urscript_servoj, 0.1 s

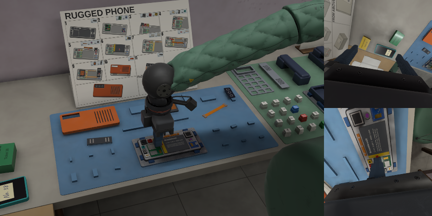R joints 113 36 -118 118 -80 69 -4, 659 -85 791, 0 0 -100, -99 17 0, 0. L joints 109 59 -94 96 -79 101 -143, 783 424 997, 0 0 -100, 0 -100 0, 110. Torso joints 465. Camera 34 266 1506, 67 -38 -64, -47 -88 4
servoj([1.9674, 0.6238, -2.0588, 2.0568, -1.3962, 1.2107, -0.0769]) # right
rq_move(255) # right
servoj([1.8982, 1.0361, -1.6403, 1.6755, -1.3875, 1.7591, -2.4903]) # left
rq_move(0) # left
set_torso([0.465])

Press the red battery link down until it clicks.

servoj([1.9597, 0.6244, -2.0629, 2.0578, -1.4064, 1.2051, -0.0740]) # right
rq_move(254) # right
